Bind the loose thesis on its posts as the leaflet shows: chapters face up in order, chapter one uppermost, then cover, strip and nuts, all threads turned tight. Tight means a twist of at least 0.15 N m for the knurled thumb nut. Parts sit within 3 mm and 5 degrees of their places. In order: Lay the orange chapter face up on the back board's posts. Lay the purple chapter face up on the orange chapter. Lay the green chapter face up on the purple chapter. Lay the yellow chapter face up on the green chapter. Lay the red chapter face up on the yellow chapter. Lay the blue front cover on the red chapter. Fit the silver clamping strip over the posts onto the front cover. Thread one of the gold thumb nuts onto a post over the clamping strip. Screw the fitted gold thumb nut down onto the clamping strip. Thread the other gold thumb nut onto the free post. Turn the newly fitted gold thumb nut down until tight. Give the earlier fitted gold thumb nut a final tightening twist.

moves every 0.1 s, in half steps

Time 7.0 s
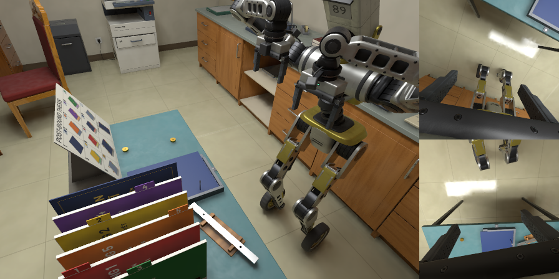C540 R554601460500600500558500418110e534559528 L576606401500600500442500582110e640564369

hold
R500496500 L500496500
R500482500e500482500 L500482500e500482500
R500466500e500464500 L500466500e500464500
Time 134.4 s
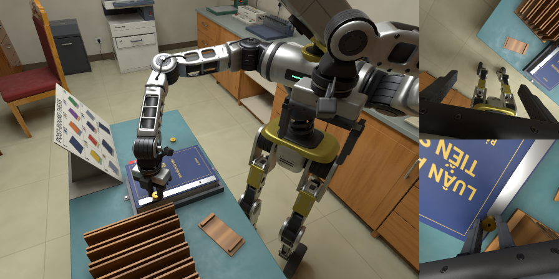C540 R457673379500600500593500463024e464589445 L551585343500600500422500563110e621543329

R500500500500572500500
R500500500500606500500
R500500500500618500500e500494496
R500500500500618500500
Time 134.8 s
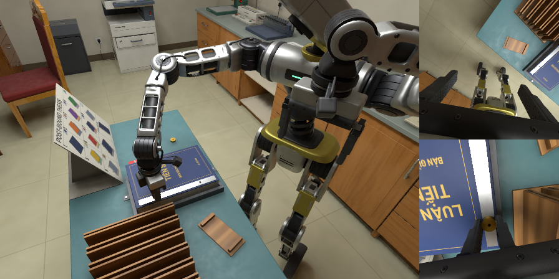C540 R457673379500600500541500409024e464589445 L551585343500600500422500563110e621543329

R500500500500618500500
R500500500500620500500
R500500500500620500500
R500500500500618500500e500492498
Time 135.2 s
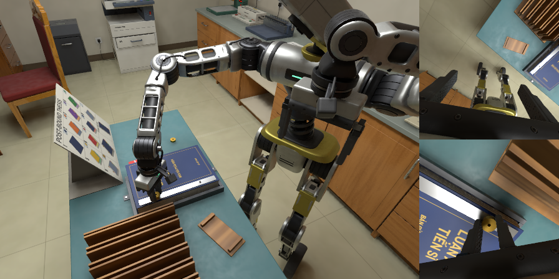C540 R457673379500600500465500406024e464589445 L551585343500600500422500563110e621543329

R500500500500618500500
R500500500500618500500
R500500500500620500500
R500500500500620500500
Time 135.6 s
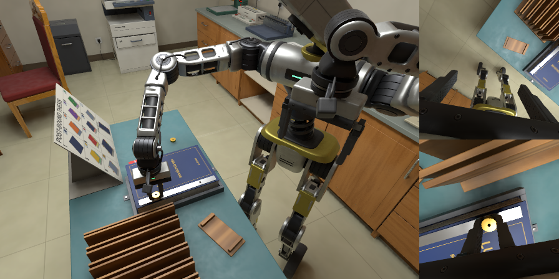C540 R457673379500600500402500478024e464588445 L551585343500600500422500563110e621543329

R500500500500618500500
R500500500502618500500
R500500500502618500500e501494492
R500500500500620500500
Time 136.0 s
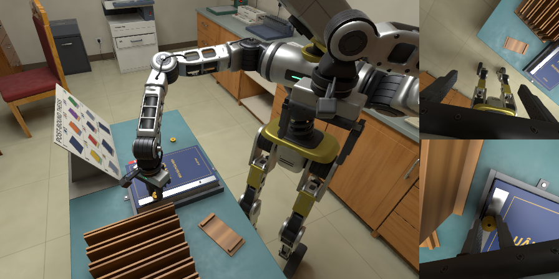C540 R457673379500600500421500561024e464588444 L552585343500600500422500563110e621543329

R500498500500620502500
R500498500500618502500
R500498500500618500500
R500498500500618500500
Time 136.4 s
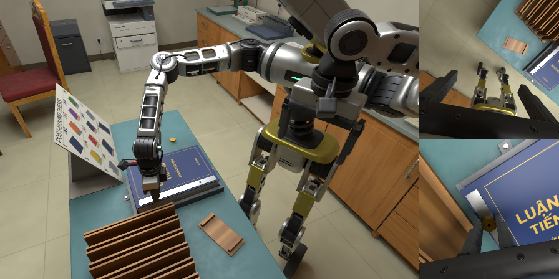C540 R457673379500600500497500600024e464587444 L551585343500600500422500563110e621543330

R500498500500618500500e501494492
R500498500500620500500
R500498500500620500500
R500498500500618500500
